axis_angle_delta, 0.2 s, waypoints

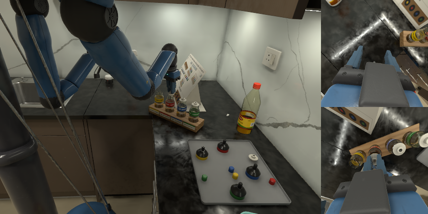R 628 13 172, 17 0 -99, -2 -100 0, 16. L 481 308 185, 61 0 -79, 0 -100 0, 66. Base. Camera -138 -650 616, 63 61 -48, 71 -70 5

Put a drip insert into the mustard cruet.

right position: 0.0 0.0 -1.9; rotation: 0.36 -0.71 -0.60 0.6; gripper: 1.4
left position: 0.1 0.0 0.1
base: 0.0 0.0 -0.1
